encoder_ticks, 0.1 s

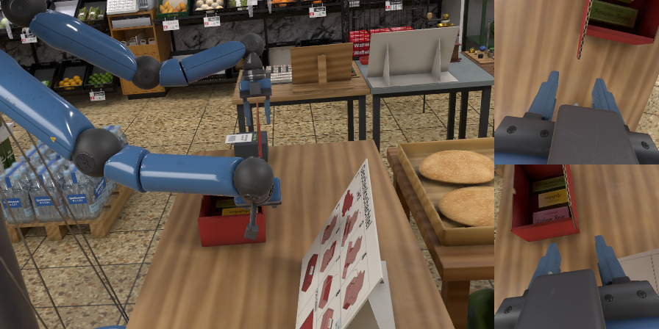R joints 18 42 46 49 -100 -100, 650 -223 974, 5 77 -64, 100 -6 0, 50. L joints 8 46 57 18 -106 -97, 675 236 1004, -1 -31 -95, -100 5 -1, 49. Torso joints 743. Base. Camera 633 -1279 1538, 0 91 -41, 99 -4 -10
2249,2527,2577,2606,911,906,50,2144,2572,2696,2257,847,945,49,743,0,0,2048

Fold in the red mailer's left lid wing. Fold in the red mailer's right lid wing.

2238,2519,2591,2608,916,918,32,2131,2566,2706,2257,846,959,32,743,0,0,2048
